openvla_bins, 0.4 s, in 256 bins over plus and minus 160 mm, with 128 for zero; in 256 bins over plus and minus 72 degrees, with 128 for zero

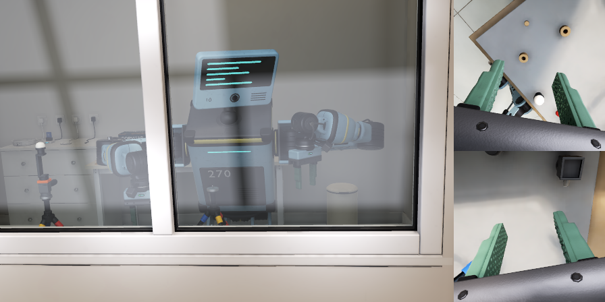R -261 238 1549, 5 98 19, -100 5 -1, 54. L 268 110 1646, 5 98 18, -81 14 -57, 56. Base. Camera 643, -4 -98 -17

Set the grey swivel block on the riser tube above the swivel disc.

80 179 114 128 125 127 124 128 128 128 128 128 128 129 128 128 128
